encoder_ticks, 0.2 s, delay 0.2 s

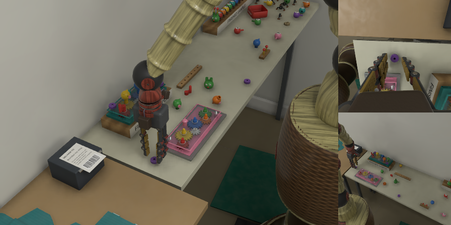R joints -19 21 33 92 2 34 -62, 572 207 44, -1 -1 -100, 98 -17 -1, 38. Torso joints 208. Base. Camera 247 1080 931, 23 -75 -62, -96 -28 -2
1831,2285,2419,3092,2066,2433,1339,38,208,0,0,2048

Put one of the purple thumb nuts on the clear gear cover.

1831,2298,2424,3085,2068,2421,1340,38,208,0,0,2048
